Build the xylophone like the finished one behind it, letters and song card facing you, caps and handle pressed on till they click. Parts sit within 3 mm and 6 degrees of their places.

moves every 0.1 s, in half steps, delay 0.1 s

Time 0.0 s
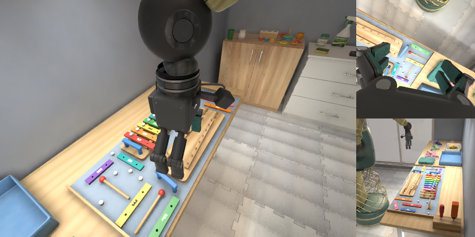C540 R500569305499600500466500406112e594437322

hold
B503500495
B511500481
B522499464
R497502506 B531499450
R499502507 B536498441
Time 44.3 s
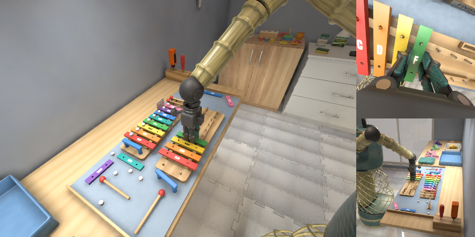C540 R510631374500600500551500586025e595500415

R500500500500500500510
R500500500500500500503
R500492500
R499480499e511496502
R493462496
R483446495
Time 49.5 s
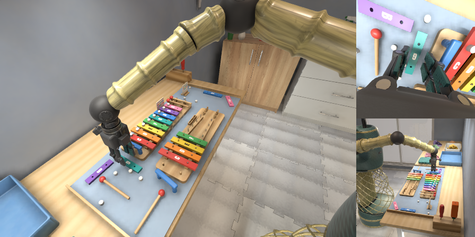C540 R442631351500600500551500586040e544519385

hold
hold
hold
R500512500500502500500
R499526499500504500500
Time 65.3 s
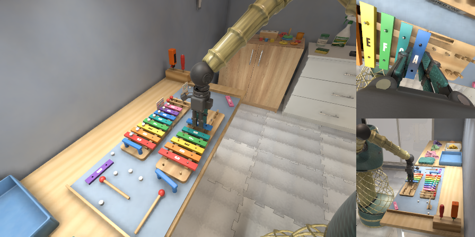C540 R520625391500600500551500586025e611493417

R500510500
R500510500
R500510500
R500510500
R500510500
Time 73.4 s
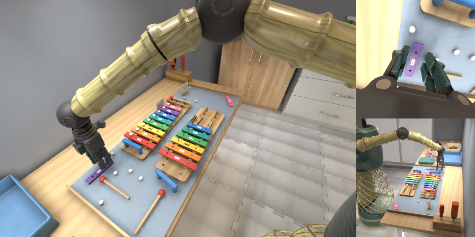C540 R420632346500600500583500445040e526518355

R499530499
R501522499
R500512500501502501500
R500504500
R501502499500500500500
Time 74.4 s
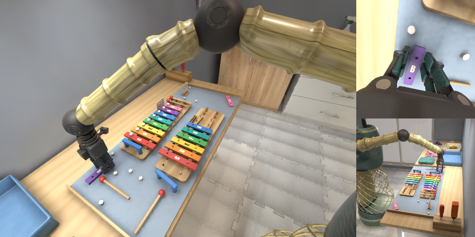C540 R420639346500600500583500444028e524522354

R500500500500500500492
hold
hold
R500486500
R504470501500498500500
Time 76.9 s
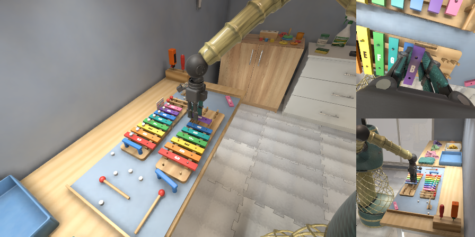C540 R517622402499600500555501583025e614495419

R506516503501498499500
hold
hold
hold
hold
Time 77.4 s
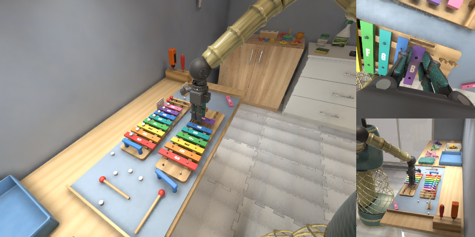C540 R520625403500600500552500586025e615496419

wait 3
R500502497
R500506497
R499510499
R499510499
R499510499
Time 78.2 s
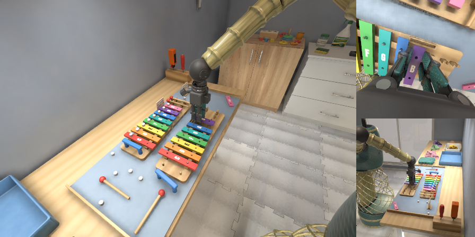C540 R520627403500600500552500586025e614497420

R500508500
R500508500
R500510500
R500510500
R501510499
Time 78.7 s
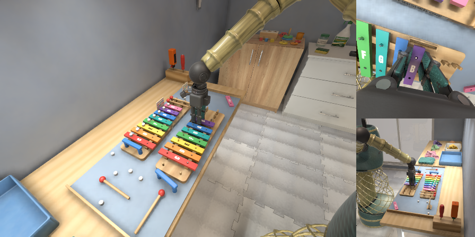C540 R520630403500600500552500586025e613498420

R500510497
R499508499
hold
R500500500
hold
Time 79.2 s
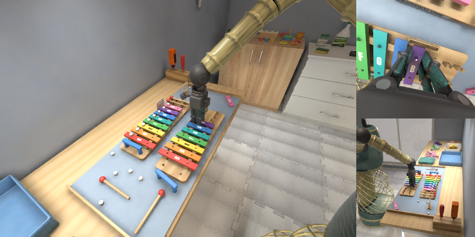C540 R520632403500600500552500586025e612499420

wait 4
R501500499500500500510
R500500500500500500503
R500496500
R499484499
R503470503500502500500
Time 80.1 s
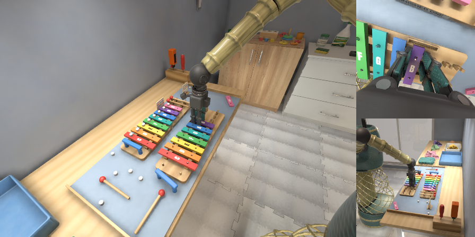C540 R520631403500600500552500586028e612499420

R513458512500508500500
R529458530500516500512
R556474555500530500500e573496510
R576492576500542500500
R588500590500548500500
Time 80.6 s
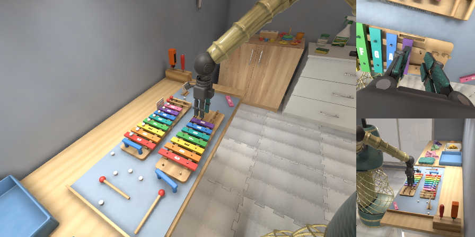C540 R526623410500600501562500578040e624495420

R593500594500552500500e598508509
R594502596499554499500e599514508
R596508597499552499500e591518505
R597520598501552499500e582522503
R593528594503552497500e571524503
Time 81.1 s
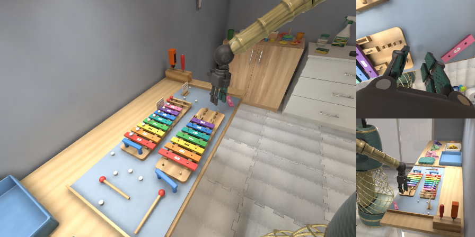C540 R552623436499600499591501540040e650498423

R582530585501546499500
R566526567501536499500
R541518541501524499500
R519508521501512499500
hold
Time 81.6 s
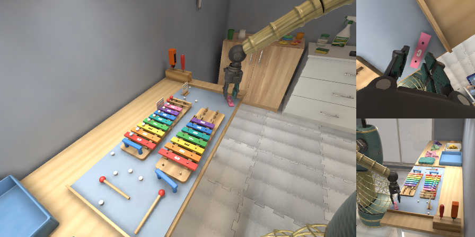C540 R572631456499600499600501504040e665504423

R500500500
R499500499501500499500
hold
hold
hold
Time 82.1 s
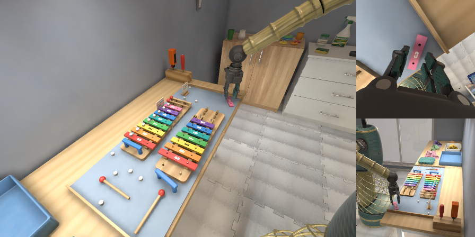C540 R572631457500600500600500502040e665504423

hold
R501512499
R503526497500502500500
R503532497e493516507
R501530499e496518507
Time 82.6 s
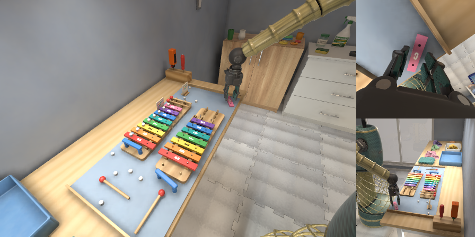C540 R573635457500600500600500501040e663505424

R501522499
R499512499
hold
hold
R501500499500500500480
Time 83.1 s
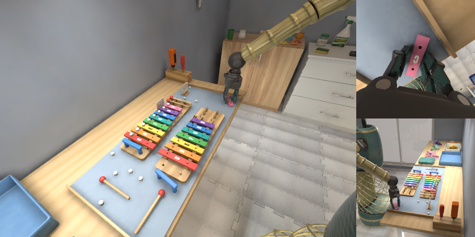C540 R573639457500600500600500501040e662507425

hold
hold
hold
hold
R499498499500500500492
hold
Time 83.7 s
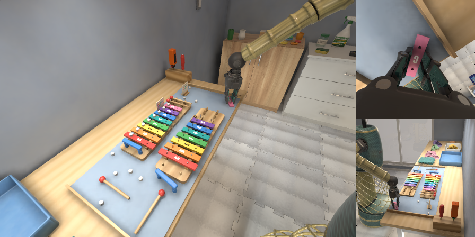C540 R573639456500600500600500501025e662507425

hold
hold
R499486499500502500500
R496470493500508500500
R482440478500526500500
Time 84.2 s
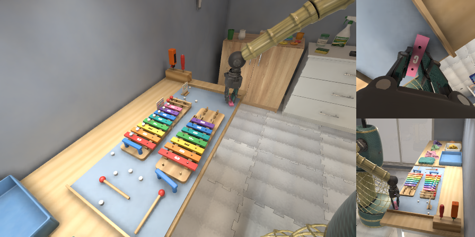C540 R573638456500600500600500500025e662507425

R467420462501544499500e488442478
R451426447501564499500e462434476
R442452433500580500500e438432475
R438476429499588499500e417434475
R438492429499590499500e404442474
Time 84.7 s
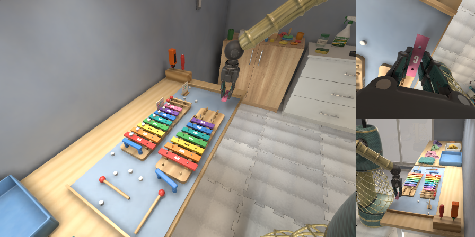C540 R561622443500600501585501447025e655492419

R438500429500592500500
R438500429499590501500
R438498429499590501500
R438498429500590500500e388450448
R439498430500588500500e389456440
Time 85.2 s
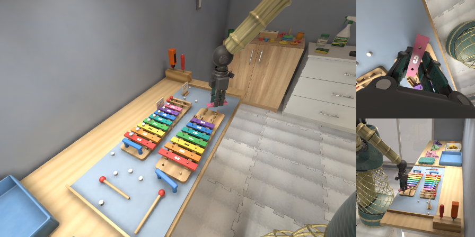C540 R544622424500600500515500401025e626476409

R441500431500586500500e393460436
R450504442500574500500
R462510456500556500500
R478516474499534501500
R491516489499514501500
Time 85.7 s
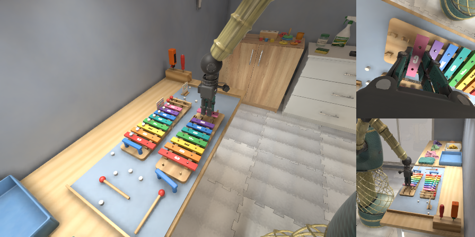C540 R531623409500600500452501413025e598467393

hold
R500502500
R500500500500500500500
hold
hold
hold
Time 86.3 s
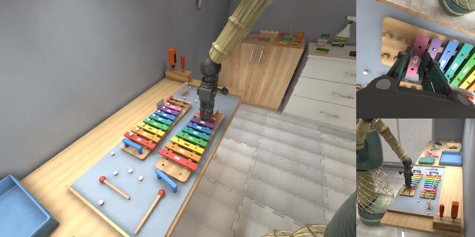C540 R530625408500600500448500414025e595468392

hold
R499500499
R496502499
R496504499
R497508500
R500510500
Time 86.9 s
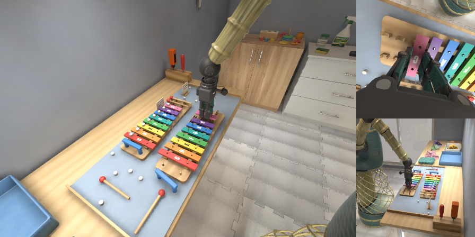C540 R530626408500600500448500414025e594468392

R501510499
R501510499
R500508500
R499508501
R500510500
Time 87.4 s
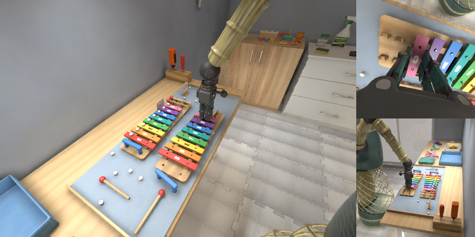C540 R530629408500600500448500414025e593470393

R501510499
R500510497
R499508499
hold
hold
